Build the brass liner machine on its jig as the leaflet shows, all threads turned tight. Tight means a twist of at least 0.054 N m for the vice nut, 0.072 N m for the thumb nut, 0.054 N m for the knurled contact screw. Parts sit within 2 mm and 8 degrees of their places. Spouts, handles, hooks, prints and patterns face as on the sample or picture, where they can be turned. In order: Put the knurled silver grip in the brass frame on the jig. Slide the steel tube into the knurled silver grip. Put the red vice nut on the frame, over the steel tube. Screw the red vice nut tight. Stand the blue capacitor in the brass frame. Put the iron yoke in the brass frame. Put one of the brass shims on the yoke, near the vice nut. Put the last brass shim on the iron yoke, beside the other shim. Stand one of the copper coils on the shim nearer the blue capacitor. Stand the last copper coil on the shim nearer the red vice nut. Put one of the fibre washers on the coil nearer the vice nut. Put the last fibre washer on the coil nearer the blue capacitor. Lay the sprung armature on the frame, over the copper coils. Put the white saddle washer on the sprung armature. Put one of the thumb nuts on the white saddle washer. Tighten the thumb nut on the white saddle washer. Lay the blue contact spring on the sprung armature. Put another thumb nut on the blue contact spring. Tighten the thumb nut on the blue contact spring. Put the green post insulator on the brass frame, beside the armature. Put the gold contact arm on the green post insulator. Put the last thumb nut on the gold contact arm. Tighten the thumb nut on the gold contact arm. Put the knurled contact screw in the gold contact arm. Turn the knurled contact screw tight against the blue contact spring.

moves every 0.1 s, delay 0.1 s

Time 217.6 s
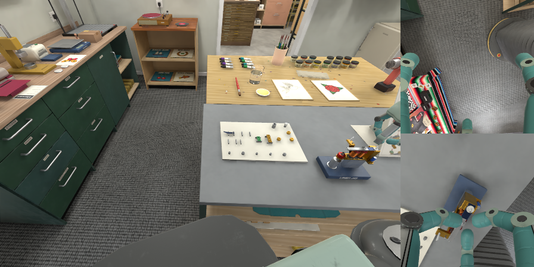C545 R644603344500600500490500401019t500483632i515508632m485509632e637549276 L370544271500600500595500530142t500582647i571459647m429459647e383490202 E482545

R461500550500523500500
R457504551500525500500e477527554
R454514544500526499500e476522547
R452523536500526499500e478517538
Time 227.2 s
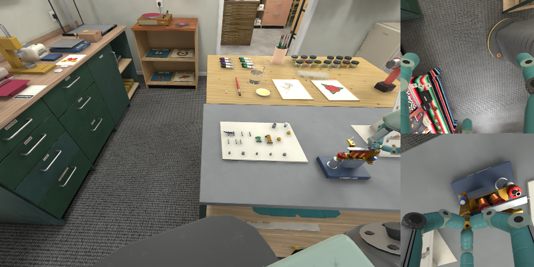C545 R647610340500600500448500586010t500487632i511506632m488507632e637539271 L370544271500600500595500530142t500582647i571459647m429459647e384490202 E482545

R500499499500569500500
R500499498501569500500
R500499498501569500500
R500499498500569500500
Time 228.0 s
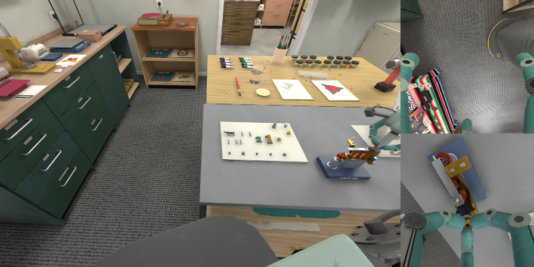C545 R647610340500600500589500545010t500488632i511507632m488507632e634529274 L370544271500600500595500530142t500582647i571459647m429459647e384490202 E482545

R500499498500569500500
R500499498500565500500
R500499498500546500500
R500499497500524500500
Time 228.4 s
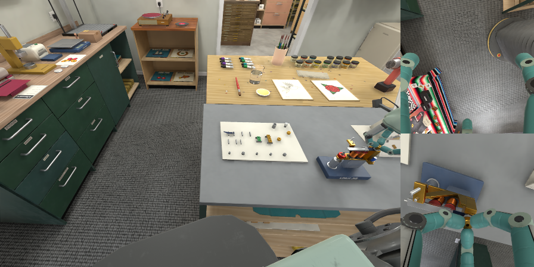C545 R647610340500600499594500465010t500488632i512506632m488507632e630523278 L370544271500600500595500530142t500582647i571459647m429459647e384490202 E482545

hold
hold
hold
Rt500501499i498500499m502499499
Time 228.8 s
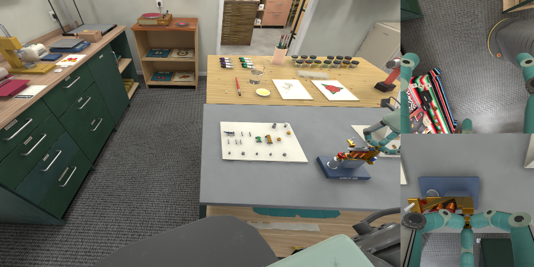C545 R647610340500600500584500446011t500487632i512506632m488507632e629521279 L370544271500600500595500530142t500582647i571459647m429459647e384490202 E482545

Rt500501500i499500500m501500500
Rt500498500i501501500m499501500
Ri502501500m498501500
Rt500498500
hold
R499498499501488500500
R499496499501467500500
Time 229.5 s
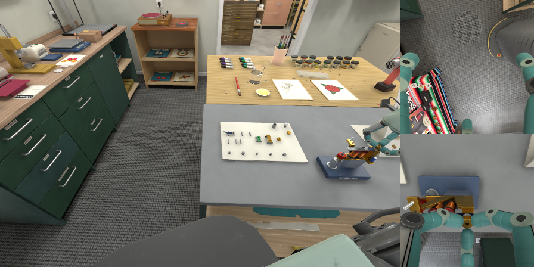C545 R647610340500600499585500447015t500485632i514507632m487508632e629521279 L370544271500600500595500530142t500582647i571459647m429459647e384490202 E482545

R499496499500446500500
R500496499500435500500
R500498499500433500500t500499500i500501500
R500498499500433500500
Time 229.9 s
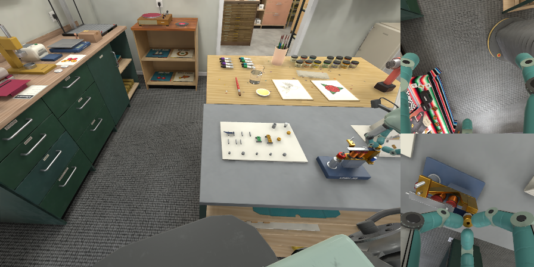C545 R647609340500600500600500495015t500485632i514507632m487508632e632525276 L370544271500600500595500530142t500582647i571459647m429459647e384490202 E482545

R499499499500432500500
R499499499500432500500
R499498498500432500500
R499498498500432500500
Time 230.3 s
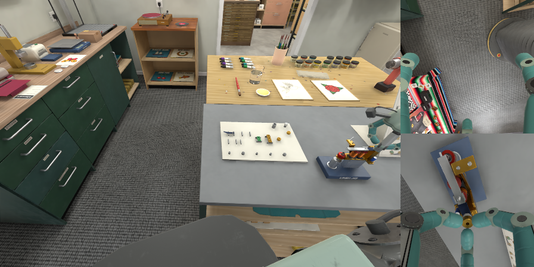C545 R647609340500600500573500569016t500484632i514508632m486508632e635532273 L370544271500600500595500530142t500582647i571459647m429459647e383490202 E482545

R499498498500432500500
R499499499500432500500
R499499499500433500500
R499498499500433500500e503514498
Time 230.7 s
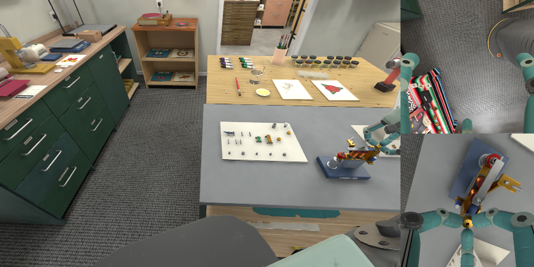C545 R647609340500600500490500599016t500484632i514508632m486508632e636537272 L370544271500600500595500530142t500582647i571459647m429459647e383490202 E482545

R500498498500432500500
R500498498500432500500
R500499498500432500500
R500499498500433500500
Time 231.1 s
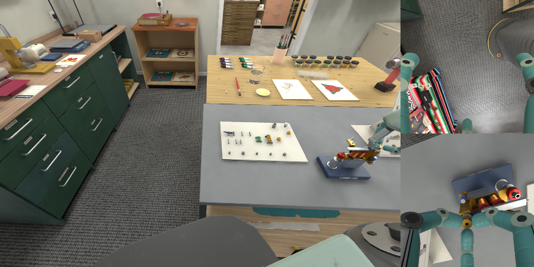C545 R647609340500600500428500569016t500484632i514508632m486508632e637540271 L370544271500600500595500530142t500582647i571459647m429459647e384490202 E482545

R499499499500432500500
R499498499500432500500
R499498499500432500500
R500498498500432500500
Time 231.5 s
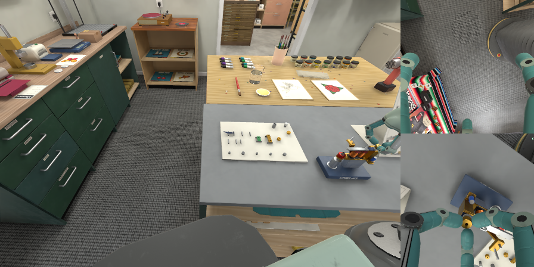C545 R647609340500600500400500495016t500484632i514508632m486508632e637543271 L370544271500600500595500530142t500582647i571459647m429459647e384490202 E482545

R500498499500432500500
R500498499500432500500e501510501
R500499499500432500500
R499501499500432500500
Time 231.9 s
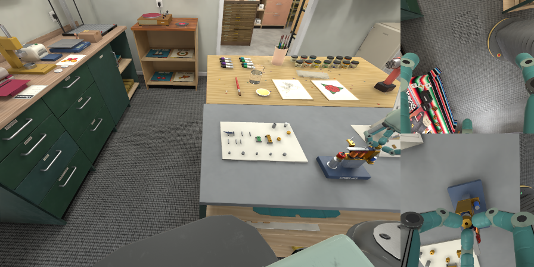C545 R647609340500600500435500424016t500484632i514508632m486508632e638545271 L370544271500600500595500530142t500582647i571459647m429459647e384490202 E482545

R499501499500445500500
R499500499500466500500
hold
hold
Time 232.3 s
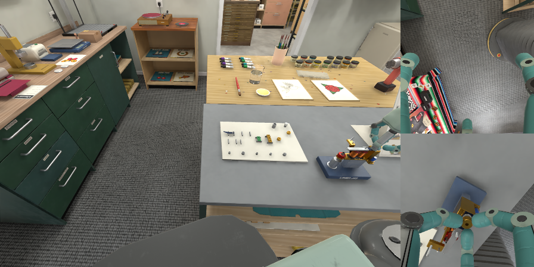C545 R647610340500600500498500400016t500484632i514508632m486508632e638547271 L370544271500600500595500530142t500582647i571459647m429459647e383490202 E482545

hold
Rt500504500i497498500m503498500
Rt500504500i496498500m504498500
Rt500504500i496498500
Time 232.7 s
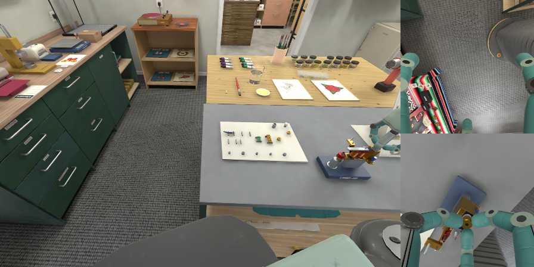C545 R647610340500600500499500400013t500486632i513507632m488507632e638547271 L370544271500600500595500530142t500582647i571459647m429459647e384490202 E482545

Rt500499500i499500500m501500500
Rt500501499i497498498m503498498
Rt500503498i496497496m504497496
R499499498500503500500
R499499498500522500500m504497497
R500499499500544500500i496498498
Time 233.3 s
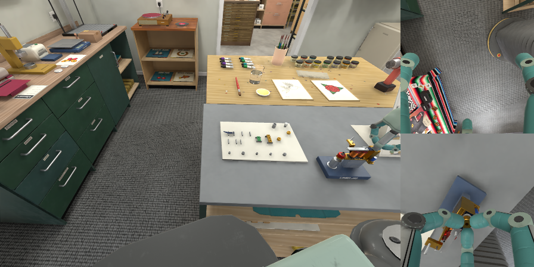C545 R647609340500600500497500400010t500486632i511506632m489506632e638547271 L370544271500600500595500530142t500582647i571459647m429459647e384490202 E482545

R500499499500561500500
R500499498501567500500
R500499498501568500500e500497500
R500499498500568500500
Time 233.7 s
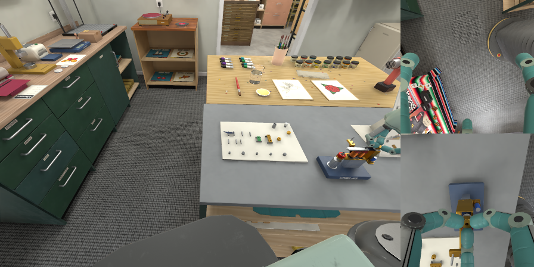C545 R647609340500600500434500425010t500486632i511506632m489506632e638545271 L370544271500600500595500530142t500582647i571459647m429459647e384490202 E482545

R500499498500568500500
R500499498500568500500
R500499498500568500500
R499499498500568500500
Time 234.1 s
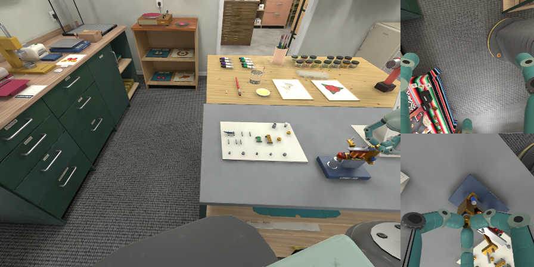C545 R647609340500600500400500506010t500487632i511506632m488507632e638543270 L370544271500600500595500530142t500582647i571459647m429459647e384490202 E482545

R499499498500568500500
R499499498500568500500e499496502
R500499498500568500500
R499499498500568500500
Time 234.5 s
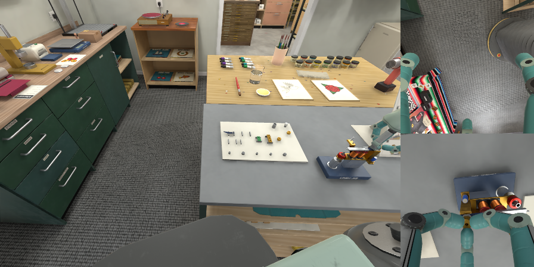C545 R647609340500600500428500570010t500487632i511507632m488507632e637541271 L370544271500600500595500530142t500582647i571459647m429459647e384490202 E482545

R499500498500568500500
R499500498500568500500
R499500498500568500500
R500499498500568500500
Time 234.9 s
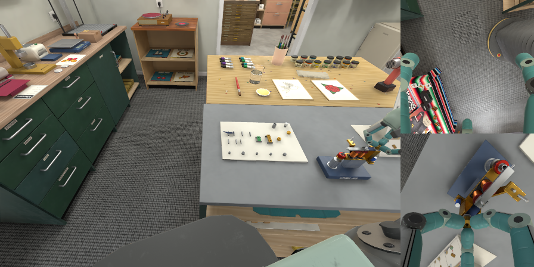C545 R647609340500600500501500600010t500487632i511507632m488507632e637538271 L370544271500600500595500530142t500582647i571459647m429459647e384490202 E482545

R500500498500568500500
R500500498500568500500e496489505
R499500498500568500500
R499499498500568500500
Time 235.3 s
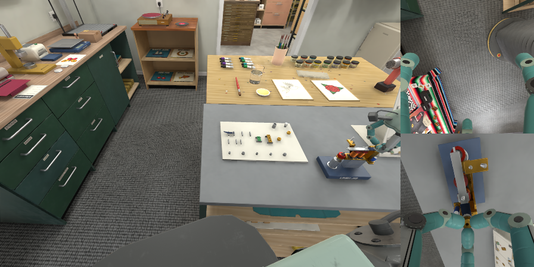C545 R647609340500600500573500568010t500487632i511507632m489507632e635533273 L370544271500600500595500530142t500582647i571459647m429459647e384490202 E482545

R499499498500568500500
R500500498500568500500
R500500498501568500500
R499499498501564500500
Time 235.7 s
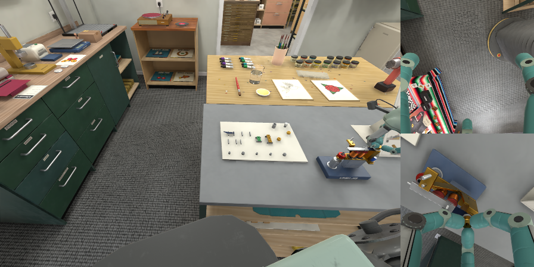C545 R647610340500600499600500493010t500487632i511506632m489507632e633527275 L370544271500600500595500530142t500582647i571459647m429459647e384490202 E482545

R499499498500545500500i497498498m503495498
R499499498500523500500
hold
hold
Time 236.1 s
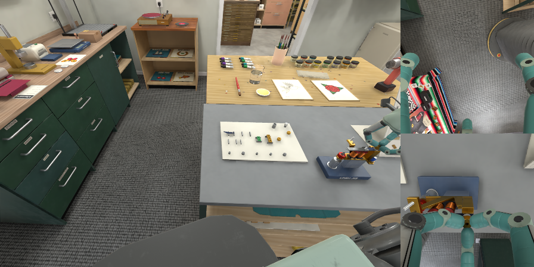C545 R647610340500600500584500446010t500487632i511506632m489507632e630522278 L370544271500600500595500530142t500582647i571459647m429459647e384490202 E482545

hold
Rt500502499i498499499m501498499
Rt500501500i499500500m500501500
Rt500498500i501501500m499501500
Rt500497500i502501500m498501500
hold
R500499499t500499500
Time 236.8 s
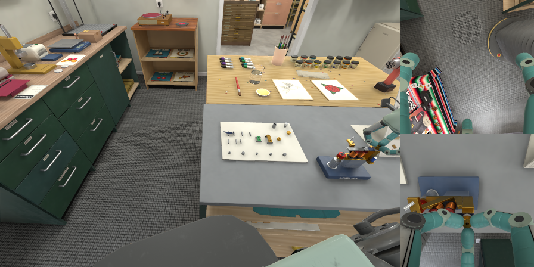C545 R647610340500600500584500446013t500485632i513507632m488508632e630522278 L370544271500600500595500530142t500582647i571459647m429459647e384490202 E482545

R500498499500488500500
R500497499500467500500i501500500
R499496499500446500500
R499497499500435500500
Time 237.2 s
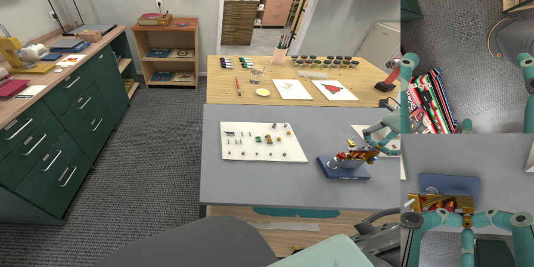C545 R647610340500600500591500458015t500484632i513507632m487508632e630523278 L370544271500600500595500530142t500582647i571459647m429459647e384490202 E482545

R499498499500433500500i500501500m499500500
R499498499500433500500
R500498499500433500500
R500498498500432500500
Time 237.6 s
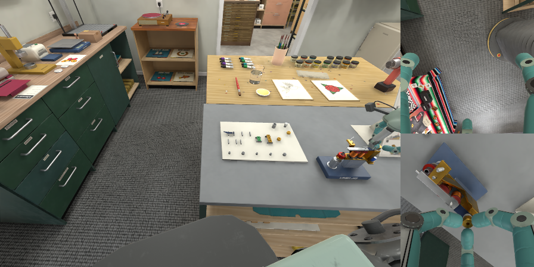C545 R647609340500600500594500534015t500484632i514508632m487508632e634529274 L370544271500600500595500530142t500582647i571459647m429459647e383490202 E482545

R500499498500432500500
R499499498500432500500e505517495
R499499498500432500500
R499498499500432500500
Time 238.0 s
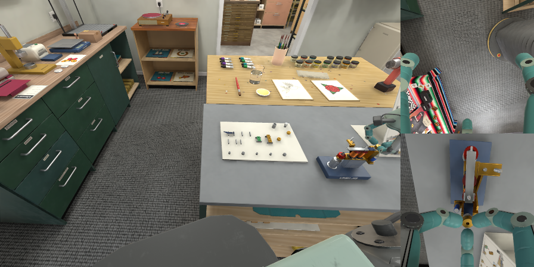C545 R647609340500600500531500595016t500484632i514508632m486508632e636536272 L370544271500600500595500530142t500582647i571459647m429459647e384490202 E482545

R499498499500432500500
R500498499500432500500
R499499498500432500500
R499499498500433500500
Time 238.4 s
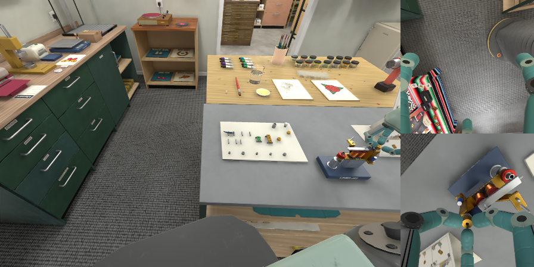C545 R647609340500600500461500592016t500484632i514508632m486508632e637539271 L370544271500600500595500530142t500582647i571459647m429459647e384490202 E482545

R499498498500433500500
R500498499500432500500
R500498499500432500500e502512500
R500499499500432500500
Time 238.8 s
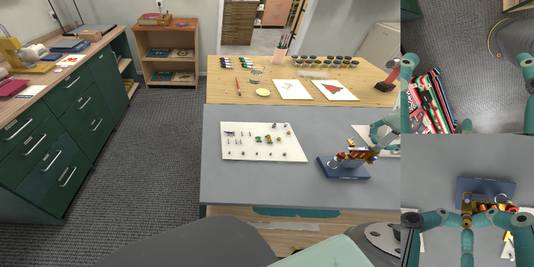C545 R647609340500600500403500526016t500484632i514508632m486508632e637543271 L370544271500600500595500530142t500582647i571459647m429459647e384490202 E482545

R499498499500432500500
R500499499500432500500
R500499498500432500500
R500498499500432500500
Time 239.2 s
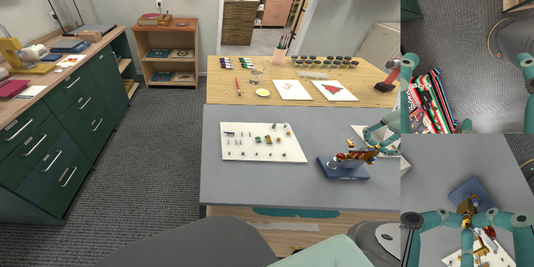C545 R647610340500600500410500456016t500484632i514508632m486508632e638545271 L370544271500600500595500530142t500582647i571459647m429459647e383490202 E482545

R499499499500432500500
R499500499500432500500
R499501499500445500500
R499500498501466500500
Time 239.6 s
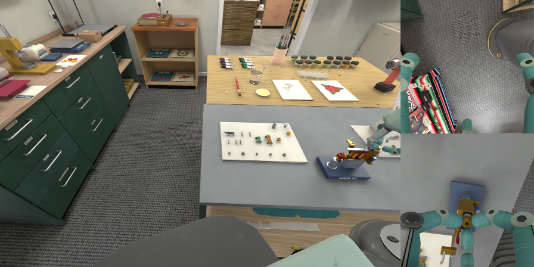C545 R647610340500600499479500402016t500484632i514508632m486508632e638547271 L370544271500600500595500530142t500582647i571459647m429459647e383490202 E482545

hold
R500498498
R500498499500500500500
R500498499
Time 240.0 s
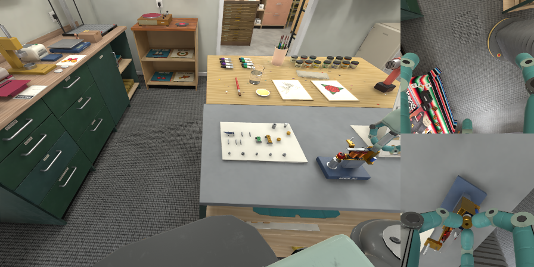C545 R647610340500600500499500400016t500484632i514508632m486508632e638547270 L370544271500600500595500530142t500582647i571459647m429459647e383490202 E482545

hold
Rt500505500i496498500m504498500
hold
Rt500502500i496498500m504498500
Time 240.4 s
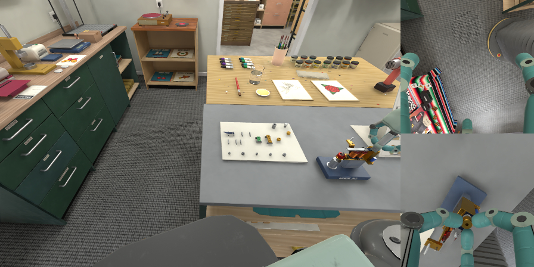C545 R647610340500600500499500400014t500485632i513508632m487508632e638547270 L370544271500600500595500530142t500582647i571459647m429459647e383490202 E482545

Ri499499499m501499499
Rt500502498i496498497m504498497
Rt500504497i496497496m504497496
R500499498500512500500i495497497m505497497e500504501
R500499498500534500500t500504498
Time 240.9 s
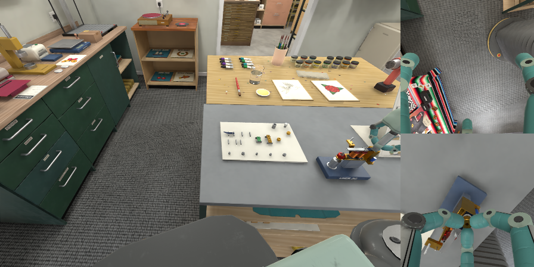C545 R647610340500600500499500400010t500486632i511506632m489506632e638547270 L370544271500600500595500530142t500582647i571459647m429459647e383490202 E482545

R500499499500554500500
R500499499500565500500
R500499498500568500500
R500499498500568500500
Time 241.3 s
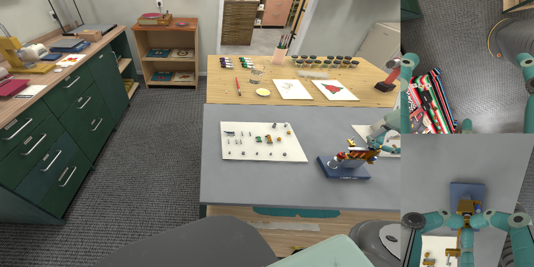C545 R647609340500600500434500425010t500486632i511506632m489507633e638546271 L370544271500600500595500530142t500582647i571459647m429459647e384490202 E482545

R500499498500568500500
R500499498500568500500
R500499498500568500500e499496502
R500499498500568500500
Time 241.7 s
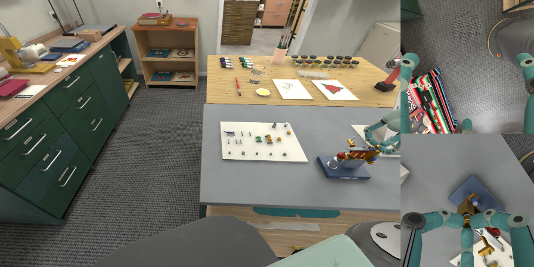C545 R647609340500600500400500496010t500487632i511506633m489507633e638543271 L370544271500600500595500530142t500582647i571459647m429459647e384490202 E482545

R499499498500568500500
R499499498500568500500
R499499498500568500500e499495502
R499499498500568500500
